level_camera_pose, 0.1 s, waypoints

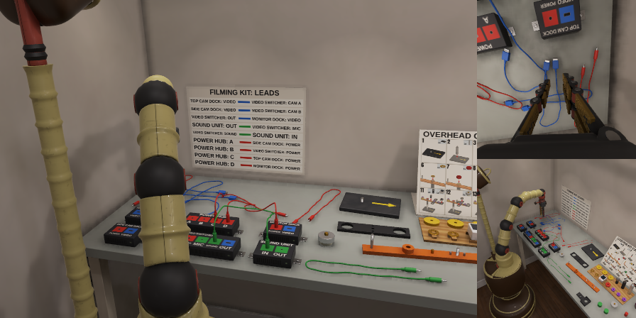R -278 544 1416, 0 100 1, -90 0 43, 29. Base. Camera 1489, -1 33 94, 100 4 0
R430636604500600501410500543029 B500500500

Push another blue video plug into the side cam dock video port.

R431653604500600500410500543029 B500501500
